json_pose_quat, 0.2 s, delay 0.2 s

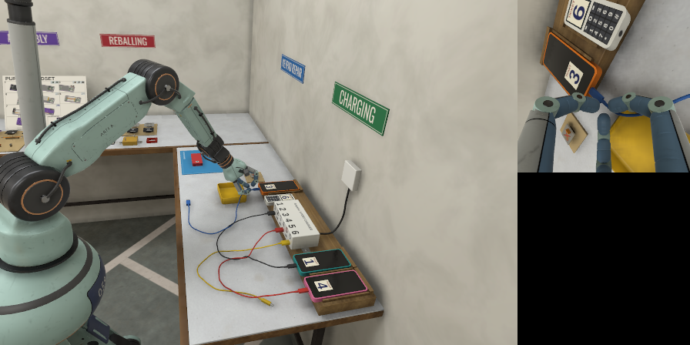R 556 391 51, 62 4 -78, -78 4 -62, 14, tips 0 -15 133, 13 8 133, -13 8 133. Base. Camera 298 -700 708, 22 86 -46, 97 -23 5
{"arm": {"position": [0.556, 0.391, 0.051], "rotation": [0.250, -0.658, 0.676, -0.217], "gripper": 0.014, "thumb": [0.000, -0.015, 0.133], "index": [0.013, 0.008, 0.133], "middle": [-0.013, 0.008, 0.133]}, "base": [0.000, 0.000, 0.000]}

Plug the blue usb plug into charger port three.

{"arm": {"position": [0.523, 0.387, 0.084], "rotation": [0.237, -0.720, 0.619, -0.206], "gripper": 0.015}}
